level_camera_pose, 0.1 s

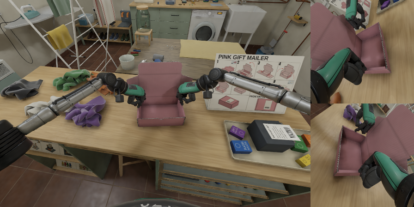R 138 484 452, -3 100 1, -91 -4 41, 0, tips 21 44 81, 18 46 124, 6 44 74, -10 41 66, -23 39 60. L -80 492 443, 4 100 2, -90 4 -43, 0, tips 21 -44 80, 19 -38 120, 6 -44 75, -10 -40 66, -23 -39 60. Base. Head 0 46. Camera 572, 0 73 68, 100 0 0
R534621363497600501409496541000t500500500i500500500m500500500r500500500l500500500 L480623361504600502410504457000t500500500i500500500m500500500r500500500l500500500 B500500500 E500500

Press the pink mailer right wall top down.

R534624363497600501409497541000i500502500 L480625361503600502410504457000i496486505l500500501 E501500
